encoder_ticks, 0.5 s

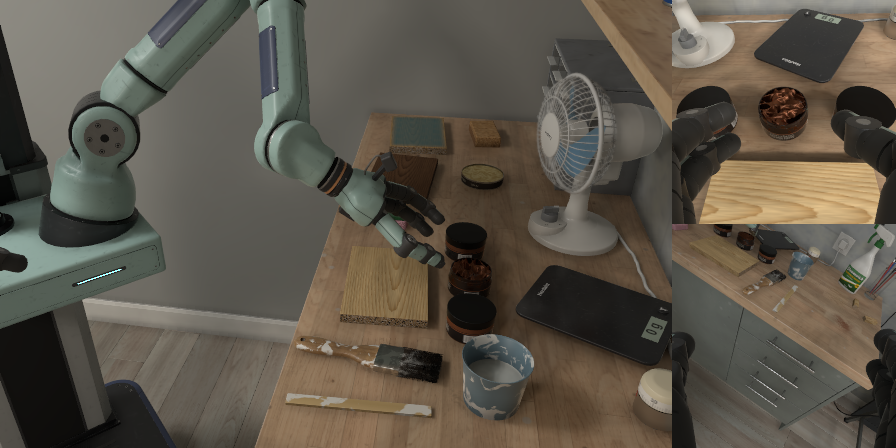R joints -3 2 1 141 75 38 -75, 473 -35 235, 42 78 -46, 90 -31 30, 152, tips 0 -92 177, 15 90 178, -15 90 178. L joints 71 25 55 130 71 -72 55, 543 584 104, 50 65 -57, 79 -61 0, 83, tips 0 54 177, 15 -52 178, -15 -52 178. Torso joints 524. Camera 1181 -50 670, -70 49 -52, 57 82 0
2011,2067,2063,3651,2896,2479,1198,152,0,-92,177,15,90,178,-15,90,178,2853,2336,2677,3532,2855,1227,2676,83,0,54,177,15,-52,178,-15,-52,178,524

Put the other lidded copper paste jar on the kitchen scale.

2011,2068,2063,3652,2897,2480,1197,152,0,-92,177,15,90,178,-15,90,178,2685,2428,2655,3467,2946,1098,2690,84,0,53,177,15,-52,178,-15,-52,178,524
